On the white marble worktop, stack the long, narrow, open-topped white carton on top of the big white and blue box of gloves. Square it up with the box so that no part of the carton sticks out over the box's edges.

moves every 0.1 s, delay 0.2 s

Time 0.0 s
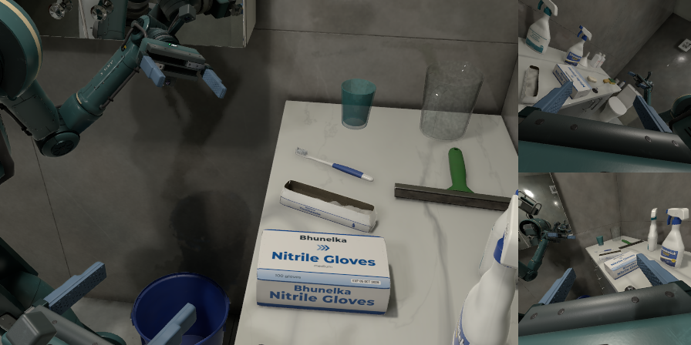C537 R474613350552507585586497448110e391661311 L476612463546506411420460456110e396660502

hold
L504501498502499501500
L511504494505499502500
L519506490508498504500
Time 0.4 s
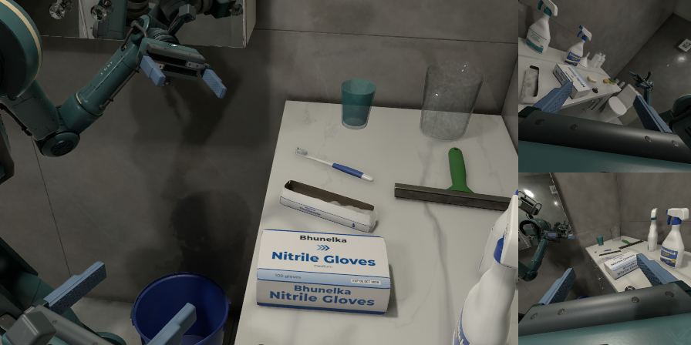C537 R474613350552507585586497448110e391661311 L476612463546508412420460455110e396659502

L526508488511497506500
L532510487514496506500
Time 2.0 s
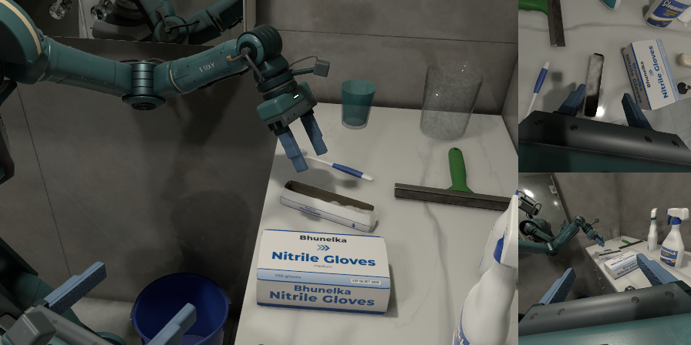C537 R474614350552507585586498448110e391661311 L530647451542586470450494414066e448633502

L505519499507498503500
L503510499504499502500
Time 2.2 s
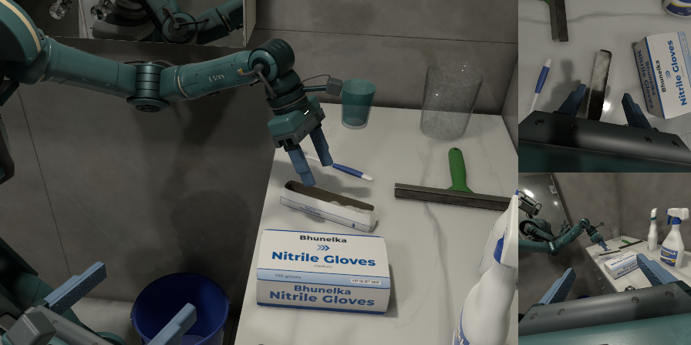C537 R474614350552507585586498448110e391661311 L532652451539589476452498412066e450632499

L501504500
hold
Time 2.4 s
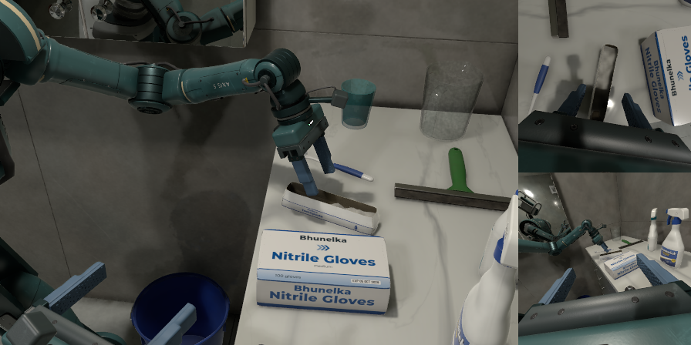C537 R474614350552507585586498448110e391661311 L533654451538590479452500412066e451632498

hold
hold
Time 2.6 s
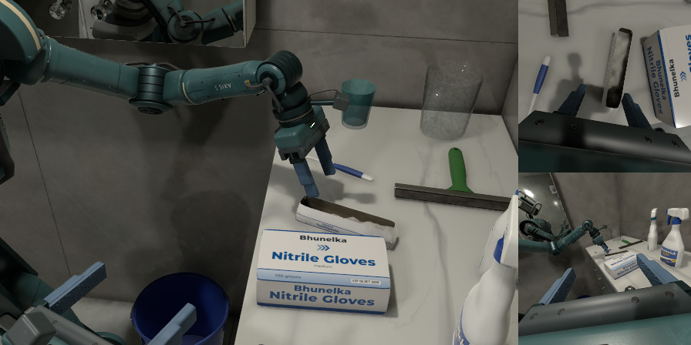C537 R474614350552507585586498448110e391661311 L533654451538590479452500412066e451632497

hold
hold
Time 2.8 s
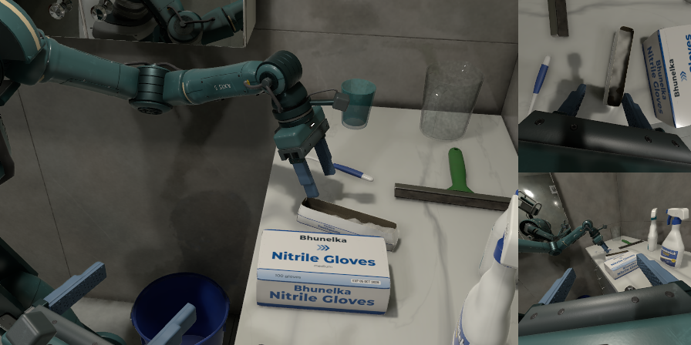C537 R474614350552507585586498448110e391661311 L533654451538590479452500412066e451632498

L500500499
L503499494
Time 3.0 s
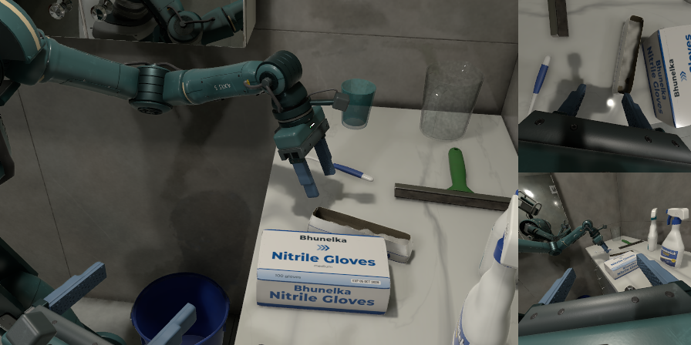C537 R474614350552507585586498448110e391661311 L533654451538590479452500412066e451632498

L507499487
L510499481501499499500e510500481
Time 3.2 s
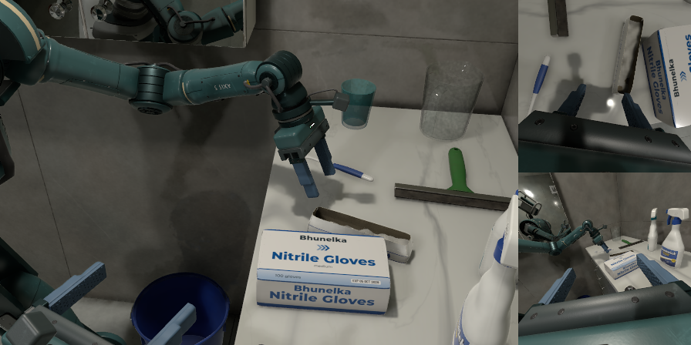C537 R474613350552507585586498448110e391661311 L533654450538590479452499412066e452632497

L512500478
L513502476500499500500
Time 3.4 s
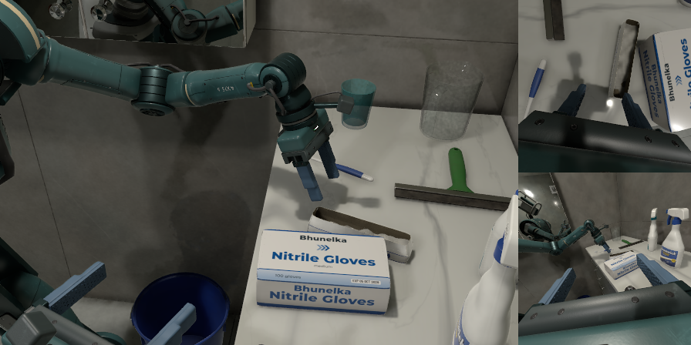C537 R474613350552507585586498448110e391661311 L535654446539590479453500412066e454632493

L513503476500499500500
L511503480500499499500
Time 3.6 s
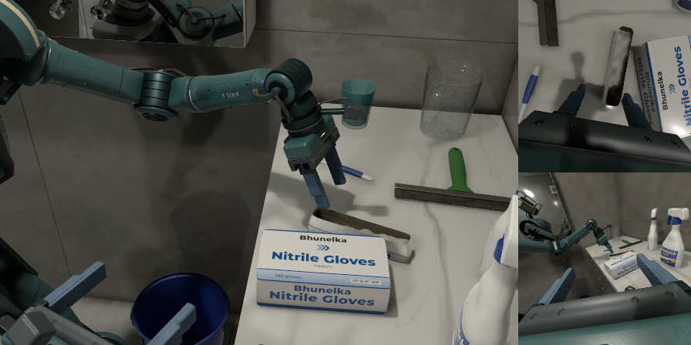C537 R474614350552507585586498448110e391661311 L539655439539590480454500411066e457631488

L508503485500499499500
L504503492
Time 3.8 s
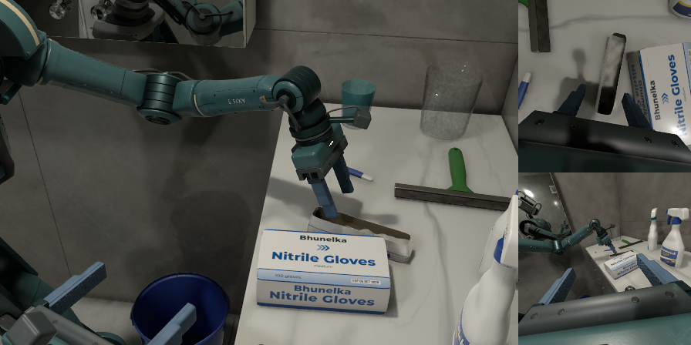C537 R474614350552507585586498448110e391661311 L541655436539590480454500411066e459630484

hold
hold
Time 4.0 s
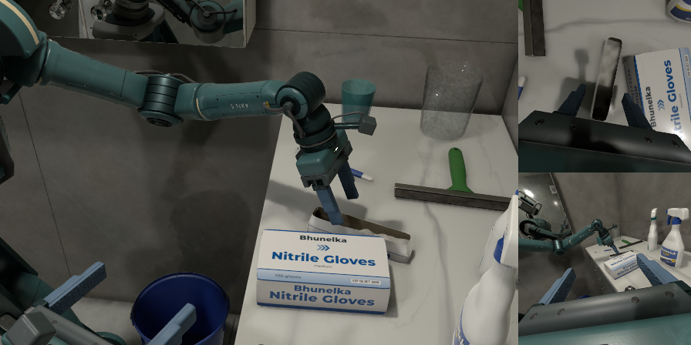C537 R474614350552507585586498448110e391661311 L542656434539590480455500411066e459630482

hold
L503510500500500500497
L506520498
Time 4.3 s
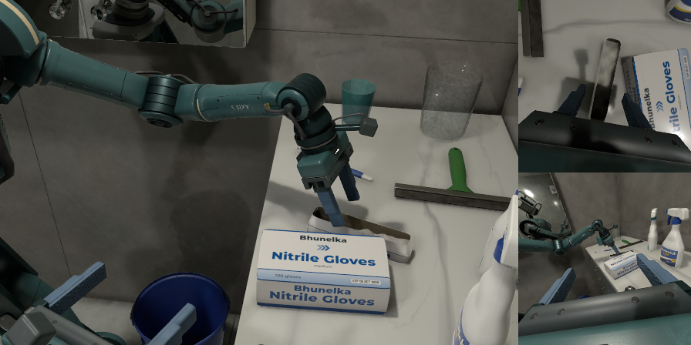C537 R474614350552507585586498448110e391661311 L542656434540590480455501411066e459630482

L506522497500500500497
L504517498
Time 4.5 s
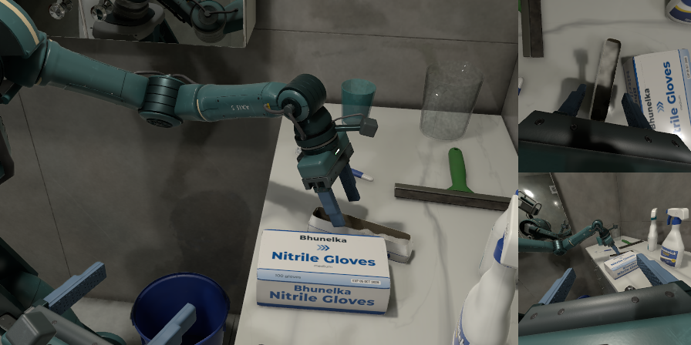C537 R474613350552507585586498448110e391661311 L543659434539590480455500411063e459631481

L503512498500500500497
L502508499
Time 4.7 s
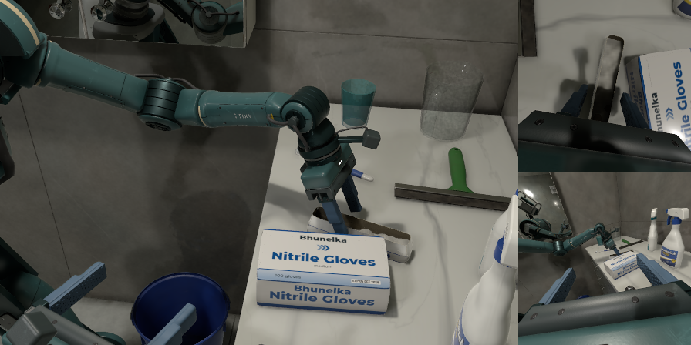C537 R474614350552507585586498448110e391661311 L544664433539590480455500411060e459632480

L501504500500500500497
hold
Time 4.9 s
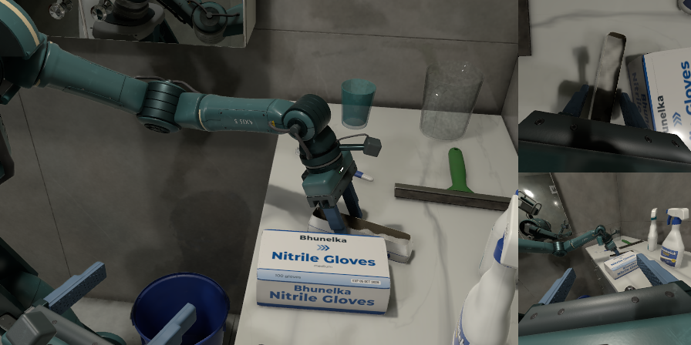C537 R474613350552507585586498448110e391661311 L545665432539590480455500411057e459632479

hold
L500500500500500500497
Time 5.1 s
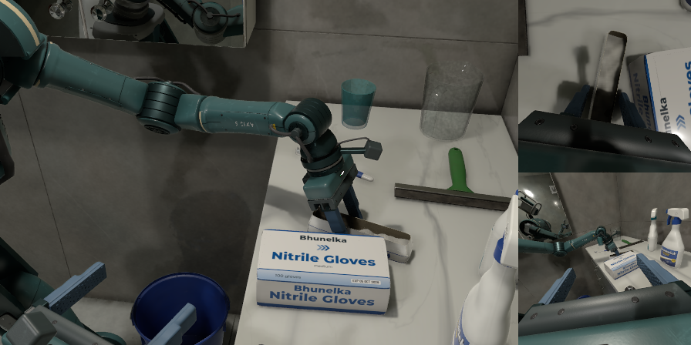C537 R474614350552507585586498448110e391661311 L545666433539590480455500411054e459632479

hold
L500500500500500500497
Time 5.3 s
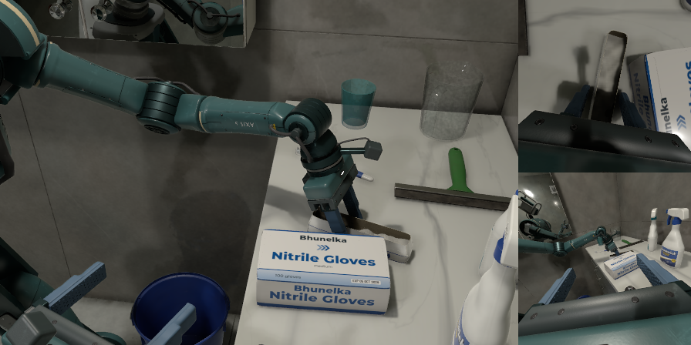C537 R474614350552507585586498448110e391661311 L545666433539590480455500411051e459632479

hold
L500500500500500500497
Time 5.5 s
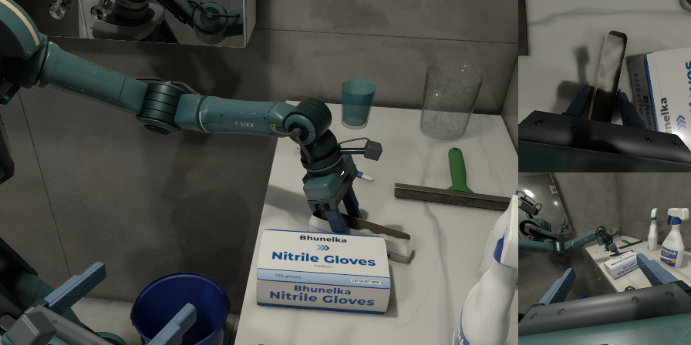C537 R474614350552507585586498448110e391661311 L545666433539590480455500411048e459632479

hold
L500500500500500500497
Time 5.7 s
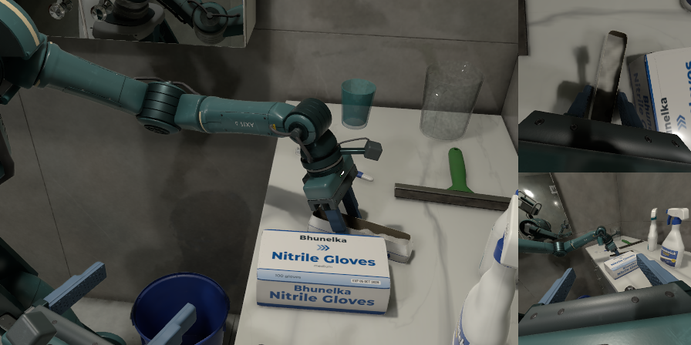C537 R474614350552507585586498448110e391661311 L545666433539590480455500411045e459632479

hold
L500500500500500500497
